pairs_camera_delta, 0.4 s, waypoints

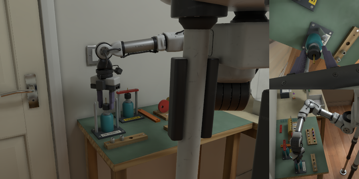R -116 66 965, 1 97 25, 92 9 -39, 40. Base. Camera 420, -1 -97 -25

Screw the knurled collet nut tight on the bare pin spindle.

position x=+0 y=-1 z=+0 rotation rx=-0.2 ry=-53.0 rz=-13.7 | base forward=+0 left=+0 turn_left=+0.0
